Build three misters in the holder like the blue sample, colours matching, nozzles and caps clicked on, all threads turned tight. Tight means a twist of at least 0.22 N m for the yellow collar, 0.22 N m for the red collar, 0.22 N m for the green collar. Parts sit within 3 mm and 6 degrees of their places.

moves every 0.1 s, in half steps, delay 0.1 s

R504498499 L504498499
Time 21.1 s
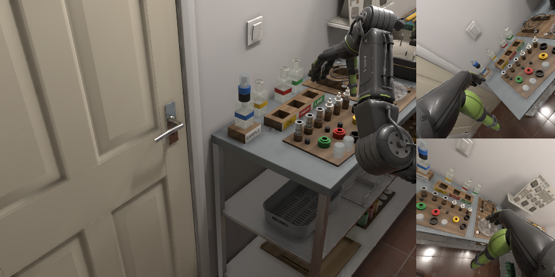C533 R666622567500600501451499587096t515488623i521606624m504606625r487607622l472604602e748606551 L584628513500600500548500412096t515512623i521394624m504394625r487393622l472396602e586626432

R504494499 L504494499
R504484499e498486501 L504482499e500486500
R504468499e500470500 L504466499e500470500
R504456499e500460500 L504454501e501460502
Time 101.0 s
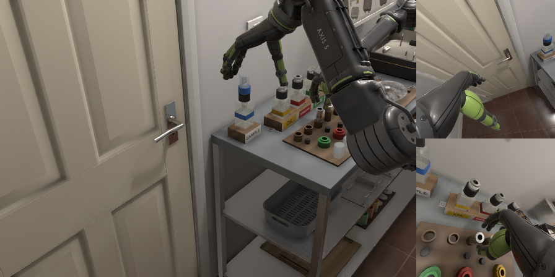C533 R592680583500600500462500592041t515519624i524575626m506575626r490540566l479539559e663608601 L525596464500600500585500448096t515512623i521394624m504394625r487393622l472396602e568594394

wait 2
R505514503t500503500i500497499m500498499
R506532504t500508499i500494499m500496499r500500498l500500498
R503536503t500502500i500497500m500498500r499500500l501500500
R503530501t500499500i500501500r500500501l500500501
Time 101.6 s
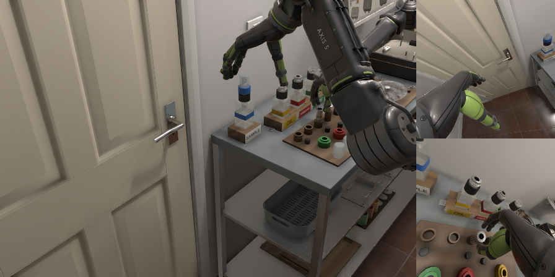C533 R592684584500600500462500593036t515522624i524572625m506573625r490540566l479539559e663610602 L525596464500600500585500448096t515512623i521394624m504394625r487393622l472396602e568594394

R502518499
Rl500500501
hold
Rt500504500i500496500m500495500
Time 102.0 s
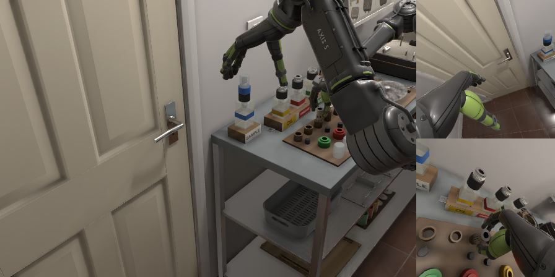C533 R592688584500600500462500592037t515521624i524573625m506573625r490540566l479539560e662613602 L525596464500600500585500448096t515512623i521394624m504394625r487393622l472396602e568594394

R503498501
Rt500504500i500496500m500495500
Rt500499500i499500500m500499500
Rt500504499i500498499m500498499r500500499l500500499
Rt500502500i500498500m500499500l501500500
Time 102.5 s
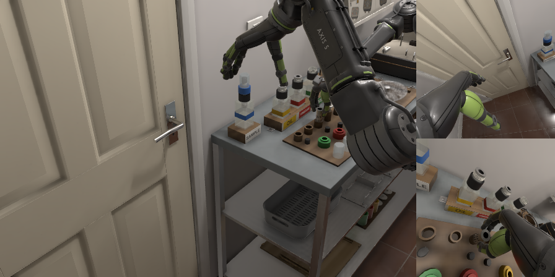C533 R592688584500600500462500592030t515524624i523569625m506568625r490540566l479539560e662613602 L525596464500600500585500448096t515512623i521394624m504394625r487393622l472396602e568594394

Rt500503500m500498500l500500499
Rt500506499i500498500m500497499r500500497l500500498
Rt500503500i500497500m500496500r500500501l500500501
Ri500496500m500496500r500500501l500500501
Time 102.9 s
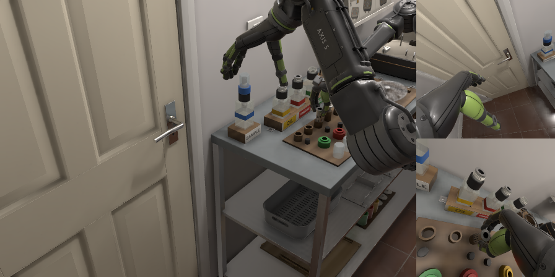C533 R592688584500600500462500592022t515529623i524567625m506565625r490540564l479539558e662613602 L525596464500600500585500448096t515512623i521394624m504394625r487393622l472396602e568594394

Rt500501501m500497501
Rt500502500i500496500m500496500
Rt500503500i500496500m500495500
Rt500499500i500496500m501500500
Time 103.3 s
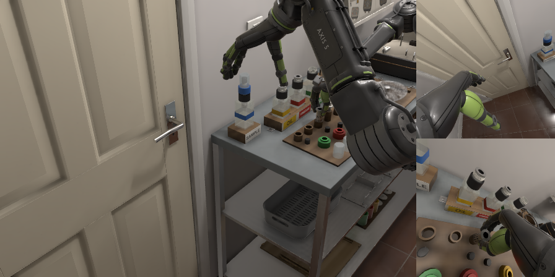C533 R592688584500600500462500592017t515530624i524562625m506561625r490540566l478539560e662613602 L525596464500600500585500448096t515512623i521394624m504394625r487393622l472396602e568594394

Rt500501500i500501500m500499500
Rt500506499i500499500m500498499r500500499l501500499
R502496499t500509498i499499499m500496498r500500497l501500497
R502474499t500506498m500497498
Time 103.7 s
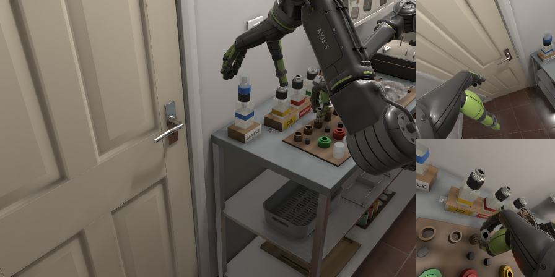C533 R592688584500600500462500593016t515531624i524562626m506560626r490540566l479539559e662613602 L525596464500600500585500448096t515512623i521394624m504394625r487393622l472396602e568594394

R503448501t500506499i499496499m500496499r500500497
R506424511500502500500r500500497l500500498
R508410523500506500500l500500498
R508408535500510500500m500496498r500500497l500500498e529458499
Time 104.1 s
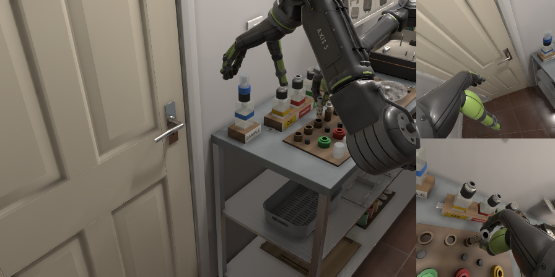C533 R593676585500600500463500593015t515531624i523561625m506560626r490540562l479539556e665608602 L525596464500600500585500448096t515512623i521394624m504394625r487393622l472396602e568594394

R508414550500514500500r500501498l500501498
R512430568500520500500t500507498
R515450582499524498500r500501499
R516456592500526500500
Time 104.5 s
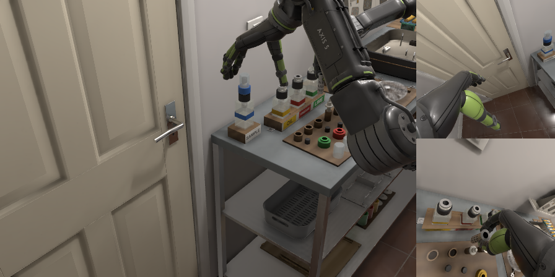C533 R595659598500600500475500597015t515531625i523561625m507560625r490541559l479540554e672601602 L525596464500600500585500448096t515512623i521394624m504394625r487393622l472396602e568594394

R516460592500526500500r499501499l500501499
R518464591500526500500
R516468585502526499500
R515482569503520501500r500501499
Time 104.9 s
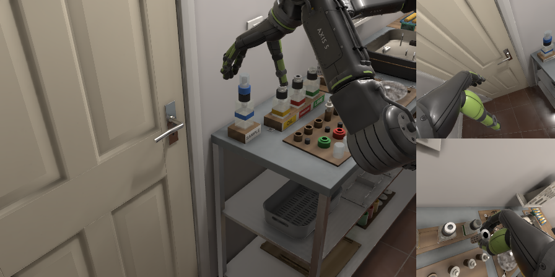C533 R598651618500600499495501600014t515531624i523561625m507560625r490542558l478541553e676600603 L525596464500600500585500448096t515512623i521394624m504394625r487393622l472396602e568594394

R510496547503514501500t500508498i500496499m499495498l500500499
R506500525r500501498
R502498506500502500500l500500499
hold
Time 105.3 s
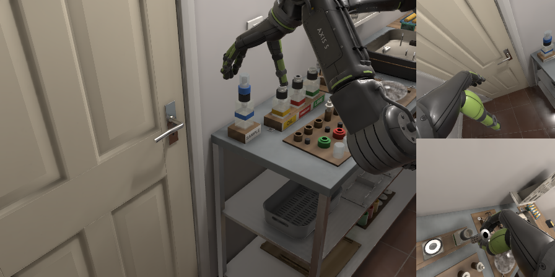C533 R599650628500600500504500600014t515531624i524561625m506559625r490543557l478541552e676601603 L525596464500600499585500448096t515512623i521394624m504394625r487393622l472396602e568594394

hold
hold
hold
hold
R492502509504500501500
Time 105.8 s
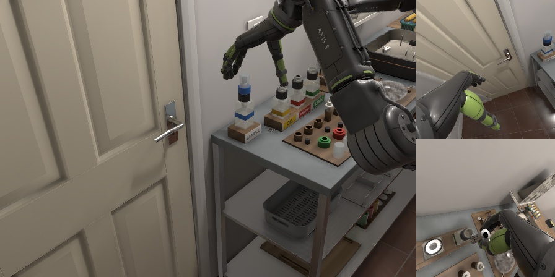C533 R599650627500600500504500600014t515531624i524561625m506559625r490543557l478541552e676601603 L526596464500600500585500448096t515512623i521394624m504394625r487393622l472396602e568594394

R483504518508500499500
R481506519506500500500e479496494
R486506513
R494504508
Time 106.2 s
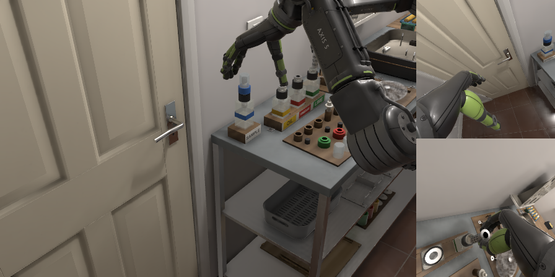C533 R595651631500600503504497600014t515531624i524561625m506559625r490543557l478541552e673601602 L525596464500600500585500448096t515512623i521394624m504394625r487393622l472396602e568594394

R499502503
R502502499
R504504499
R504508499
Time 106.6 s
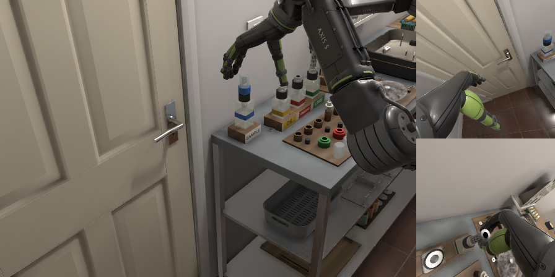C533 R594652632500600504504496600014t515531624i524561625m506559625r490543557l478541552e672601602 L526596464500600500585500448096t515512623i521394624m504394625r487393622l472396602e568594394

R502514499
R502526499
R502536499
R502538499
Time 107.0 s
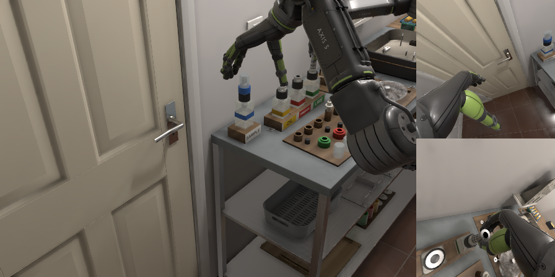C533 R594657632500600503504497600014t515531624i524561625m506559625r490543557l478541552e672602602 L525596464500600500585500448096t515512623i521394624m504394625r487393622l472396602e568594394

R504534499
R504526499
R502516499
Rt501509498m500496499r500501499l500501499
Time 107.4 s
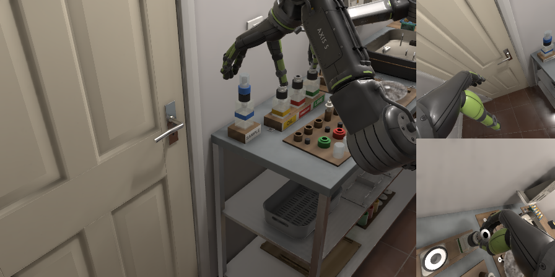C533 R595664632500600503504497600014t515531624i524561625m506559625r490543557l478541552e671606603 L525596464500600500585500448096t515512623i521394624m504394625r487393622l472396602e568594394

hold
hold
hold
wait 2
R501496497
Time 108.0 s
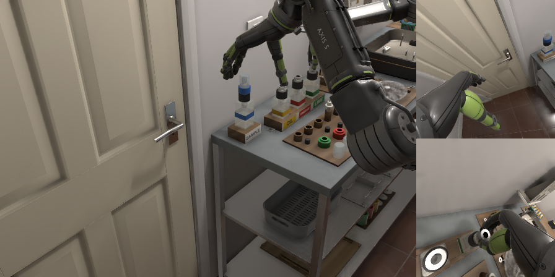C533 R594665632500600503504497600014t516532624i524561626m506560626r490543556l478542551e671606603 L526596464500600500585500448096t515512623i521394624m504394625r487393622l472396602e568594394

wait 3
Rt500504499i499498499m500498499
Rt499500500i500499500m500499500
Rt500498500i500502500m500502500
Rt500497500i500503500m500503500
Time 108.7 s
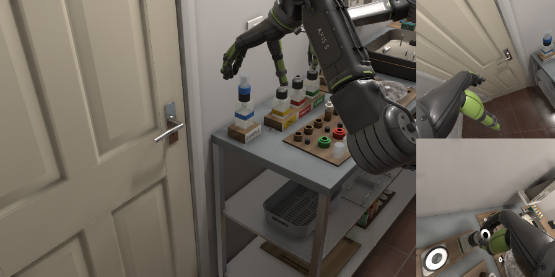C533 R594665631500600503504497600015t515531625i524562626m506560626r490543556l478542551e671606603 L525596464500600500585500448096t515512623i521394624m504394625r487393622l472396602e568594394

hold
hold
R502500499t500498500i500503500m500503500
R502502499i500502500m500502500
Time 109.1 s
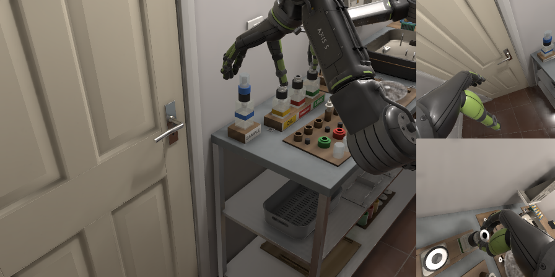C533 R594665631500600503504497600021t515528625i524565626m506563626r490543556l478542551e671606603 L525596464500600500585500448096t515512623i521394624m504394625r487393622l472396602e568594394

R502504499t500496500i500504500m500506500r500498504l501498503
R502504499i500502500r500499503l500499503
Rt500494500i500505500m500507499r500498507l500499503
Rt500496500r500499504l501498504
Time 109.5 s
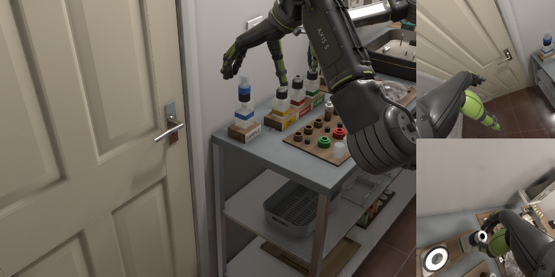C533 R594666632500600503504497600029t515525625i524568626m506569626r490542559l478541553e671606603 L525596464500600500585500448096t515512623i521394624m504394625r487393622l472396602e568594394

Rr500500504
Rr500500502l501499503
R509490495t500505500i499498500m500499500r500499503l500500503
R520476489t501509498i499495499m500496499r500499501l500500501
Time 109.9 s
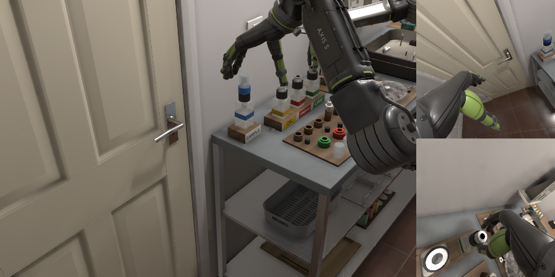C533 R594666631500600503504497600036t515521625i524572626m506573625r490541564l479539557e671606603 L525596464500600500585500448096t515512623i521394624m504394625r487393622l472396602e568594394

R537476479498500501500t500503500i500498500m501499500r500499502l500500502
R561494467t500505499i500497500m500497500r500500499l501500500
R573518460497500499500t500499500i501500500m500501500r500500501l500500501
R575534460496500499500t500505499i500497499m500497499r500500499l500500499
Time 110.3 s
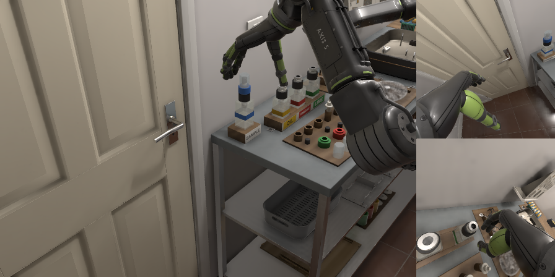C533 R604664626499600503504497600027t515528624i524568625m506570625r490540565l479539559e679606604 L525596464500600500585500448096t515512623i521394624m504394625r487393622l472396602e568594394

R573540459t500497501i500501500m500499500r500500501l500500501
R571542459e553518501
R561534467497500499500i500501501m500500501
R542524475
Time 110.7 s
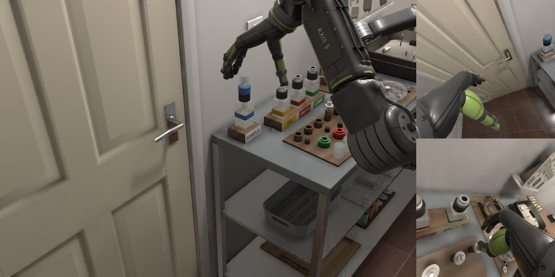C533 R620673617499600501504499600028t515526624i524568625m506569625r490540566l479539559e693610605 L526596464500600500585500448096t515512623i521394624m504394625r487393622l472396602e568594394

R526514485
R512506492
R503500497
hold
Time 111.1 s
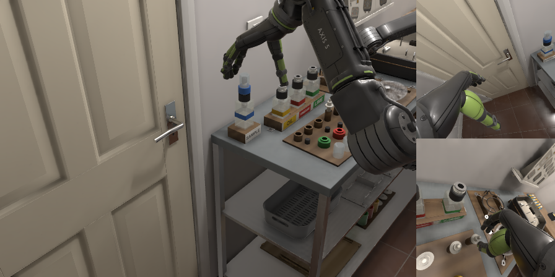C533 R624675615500600501504500600028t515526625i524568626m506569625r490540566l479539560e698612605 L526596464500600500585500448096t515512623i521394624m504394625r487393622l472396602e568594394

hold
hold
R504518501t500502500i500498500m500498500
R507536502
R505542503
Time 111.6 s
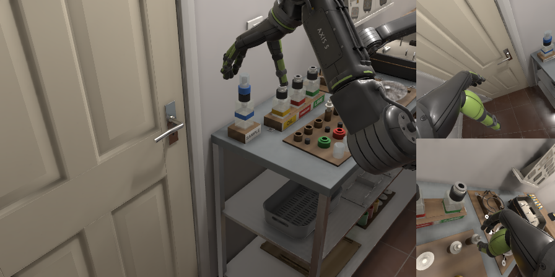C533 R624677615500600500504500600028t515526625i524568626m506568625r490540566l479539560e698613605 L526596464500600500585500448096t515512623i521394624m504394625r487393622l472396602e568594394

R503536501
R502520499
hold
hold
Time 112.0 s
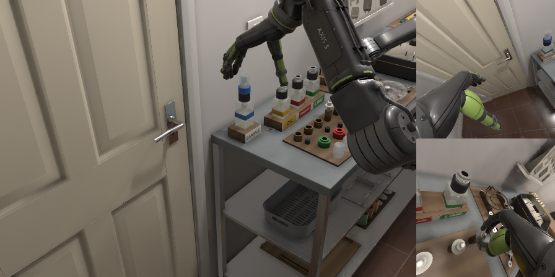C533 R625685615500600500504500600024t515527625i524566626m506567625r490540566l479539560e697615606 L525596464500600499585500448096t515512623i521394624m504394625r487393622l472396602e568594394

Rt500501500i500498500
R502500499t500506499i500496499m500498499r500500499l500500499
Rt500505500i500494500m500495500r500500501l501500500
Rt500505500i500494500r500500501
Rt500504500i500495500m500496500r500500501l500500501
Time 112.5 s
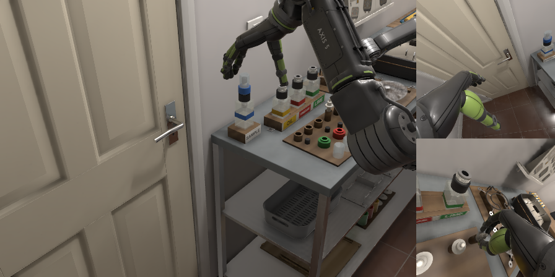C533 R625685615500600500504500600016t515532624i524562626m506564625r490540566l479539559e697615606 L526596464500600500585500448096t515512623i521394624m504394625r487393622l472396602e568594394

Rt499504500i500494500m500495500
Rt499500500i500499500m500495500
Rt500499500m500495500
Rm500495500
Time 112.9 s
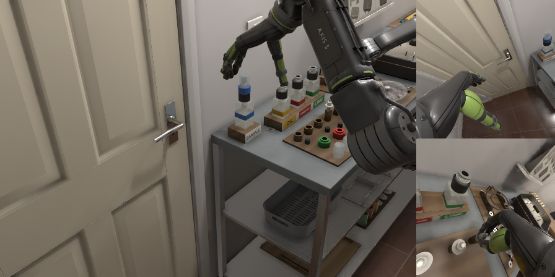C533 R625685615500600500504500600011t515533625i524559626m506558625r490540567l478539560e697615606 L526596464500600500585500448096t515512623i521394624m504394625r487393622l472396602e568594394

Rt501507498i499495499m500499499r500500499l501500499
Rt501511498i499494499r500500497l501500497
Rt500508498i499495499m500501499
R501496497i499494498r500500497l500500497
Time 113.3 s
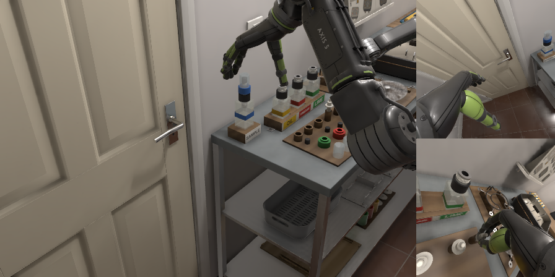C533 R625685616500600500504500600009t515534625i524559627m506558625r490540565l479539558e697615606 L526596464500600500585500448096t515512623i521394624m504394625r487393622l472396602e568594394

R501476497t500506498m500498499r500500497
R500450500i499494498m500497499r500500497l500501498
R496426501t501507498l500501498
R487412504r500501498e499466496
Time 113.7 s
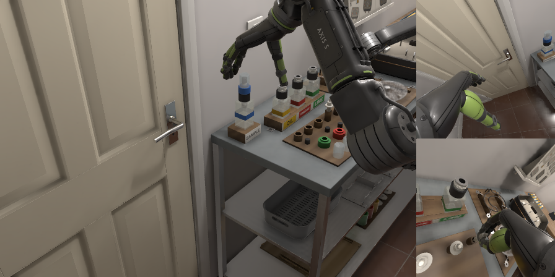C533 R624678616500600500504500600009t514534624i524557626m506558625r490540561l479540555e698614605 L526596464500600499585500448096t515512623i521394624m504394625r487393622l472396602e568594394

R467414515t502507498l500501498
R449422524t502508498r500501498
R440428529
R438428529i499494498r500501498l500500499
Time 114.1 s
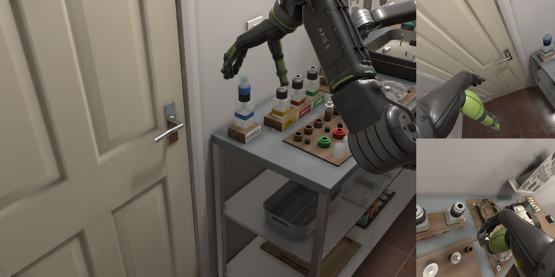C533 R616660619500600500504500600008t514534624i524557626m506558625r490541559l478541553e693607605 L526596464500600500585500448096t515512623i521394624m504394625r487393622l472396602e568594394

R438432529
R442442528
R451464523t502508498m500497499r499501499l500501499
R464486519t502509498i498493498
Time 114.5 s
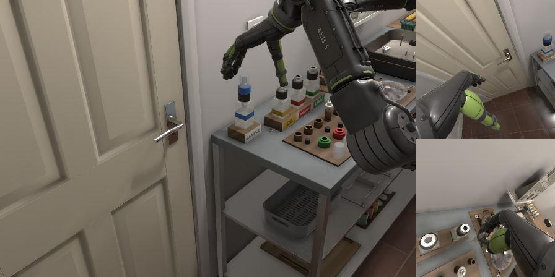C533 R602647626500600500504500600008t514535624i525557626m506558625r490542558l478541553e681600603 L525596464500600499585500448096t515512623i521394624m504394625r487393622l472396602e568594394

R480496511r499501499
Rr500501499
Rt502509497l500500499
hold
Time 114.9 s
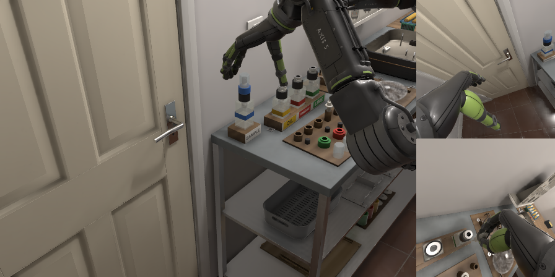C533 R598646628500600500504500600008t515535625i524557626m506558625r490543557l478542552e675599602 L525596464500600500585500448096t515512623i521394624m504394625r487393622l472396602e568594394

hold
hold
hold
R496502506506500506500
R490508514514500510500
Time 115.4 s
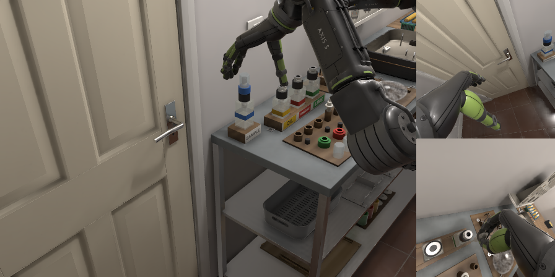C533 R598646628500600500504500600008t515535624i524557626m506558625r490543556l478542551e676599602 L525596464500600500585500448096t515512623i521394624m504394625r487393622l472396602e568594394

R492516513514502510500
R494522506510500509500
R499526503507500508500
R503526501506500506500
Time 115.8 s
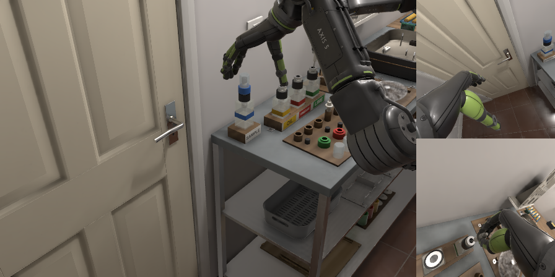C533 R596650631493599509504491600008t515535624i524557626m506558625r490543556l478542551e676601603 L525596464500600500585500448096t515512623i521394624m504394625r487393622l472396602e568594394

R502524499504500505500
R503518497
R503510497
R502504499
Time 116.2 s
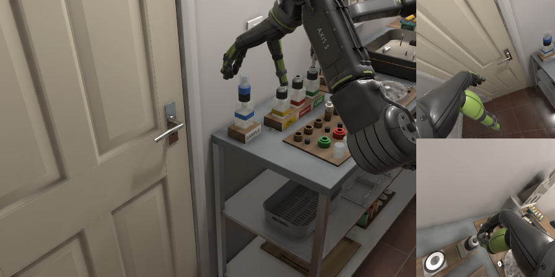C533 R595655631489599512505488599008t515535624i524557626m506558625r490543556l478542551e677604604 L526596464500600500585500448096t515512623i521394624m504394625r487393622l472396602e568594394

R504502499
R504502499497500497500
R499504503493500492500
R495506504490500489500
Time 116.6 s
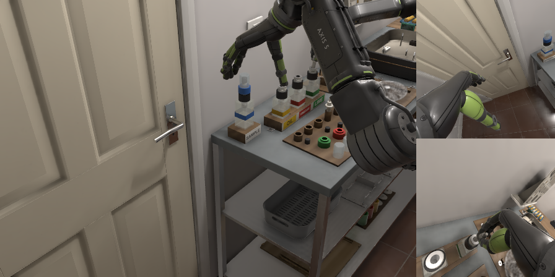C533 R596656631490599511505489599008t515535624i524557626m506558625r490543556l478542551e677604604 L526596464500600500585500448096t515512623i521394624m504394625r487393622l472396602e568594394

R496504501491500492500t503509498i498492497r500500499
R500498500497500497500
hold
hold
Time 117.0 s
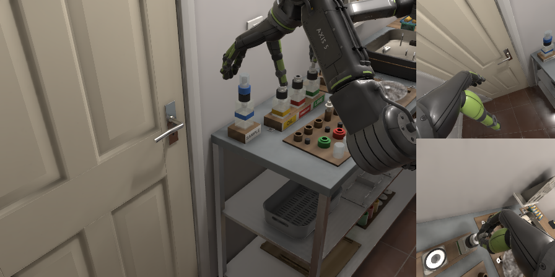C533 R595658631496600506504495600008t515534625i524557626m506557625r490543556l478542551e674604603 L525596464500600500585500448096t515512623i521394624m504394625r487393622l472396602e568594394

hold
hold
R501510502497500499500e490494497
R499520503497500497500e484500497
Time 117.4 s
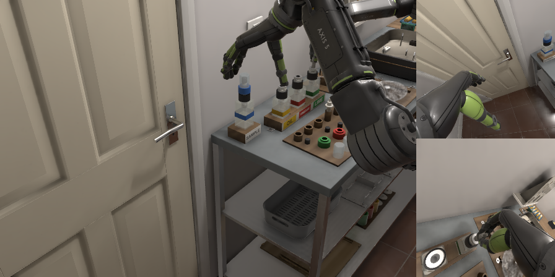C533 R595657631496600506504494600008t515534625i524557626m506557625r490543556l478542551e674604603 L526596464500600500585500448096t515512623i521394624m504394625r487393622l472396602e568594394

R498520501
R502520499499500498500
R502514499
R502510499
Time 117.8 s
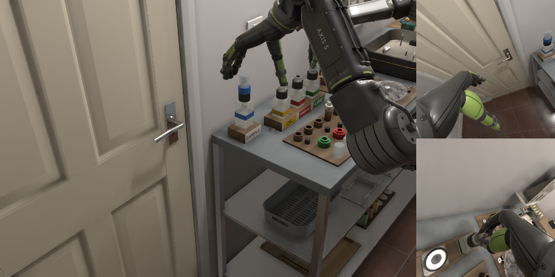C533 R594662632498600504504496600008t515534625i524557626m506557625r490543556l478542551e672605603 L525596464500600500585500448096t515512623i521394624m504394625r487393622l472396602e568595394

hold
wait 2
Rt501505499i499496499m500499500
Rt500499500i500499500m500499500
Rt500498500i500502500m500502500
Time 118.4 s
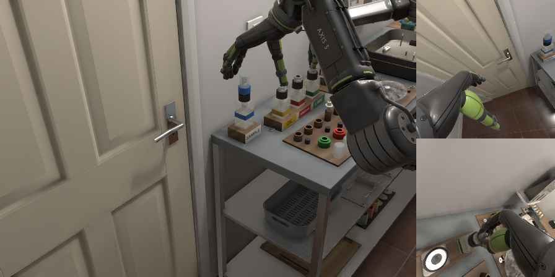C533 R594664632498600504504496600010t515533625i524558626m506557625r490543556l478542551e672605603 L526596464500600500585500448096t515512623i521394624m504394625r487393622l472396602e568594394

Rt500496500i500504500m500504500
Rt500493500i500511500m500509500r500499502l500500501
Rt500495500i499509499r500497503l501497503
Rt500498500i499504499m500504500r500499505l501499504
Rr500499503l501498506
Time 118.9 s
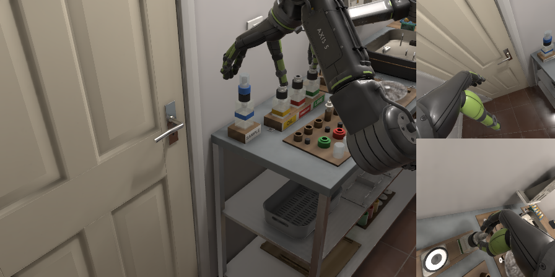C533 R594664632498600504504496600024t515527625i524567626m506566625r490541558l478540553e672605603 L525596464500600500585500448096t515512623i521394624m504394625r487393622l472396602e568594394

R504484499t500499500i500501500m500502500r500501505
R502460499i500501500r500499505l500499504
R509444489t500498499i500502500r500499505
R521440470498500501500m500501500
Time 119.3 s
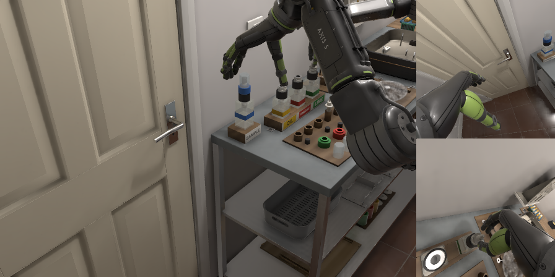C533 R595658632498600504504496600026t515527625i524567625m506567625r490541564l478539558e672604603 L525596464500600499585500448096t515512623i521394624m504394625r487393622l472396602e568594394

R535464452497500499500l501500501
R545506438497500499500t500499500
R545542434495500497500
R543562439
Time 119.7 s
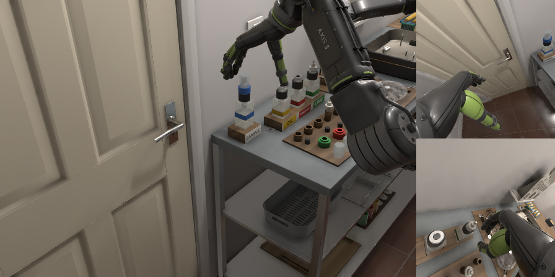C533 R602655620498600503504497600028t515525624i523568625m506568625r490540566l479539559e678602603 L526596464500600500585500448096t515512623i521394624m504394625r487393622l472396602e568594394

R540570444
R541570446497500499500
R536560452e503516503
R528544463497500499500
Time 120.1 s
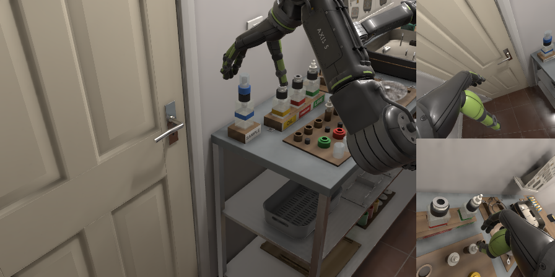C533 R611670608499600501504499600028t515525624i523568625m506568625r490540566l479539560e683607605 L525596464500600499585500448096t515512623i521394624m504394625r487393622l472396602e568594394

R516526478
R508510491
hold
R502498499
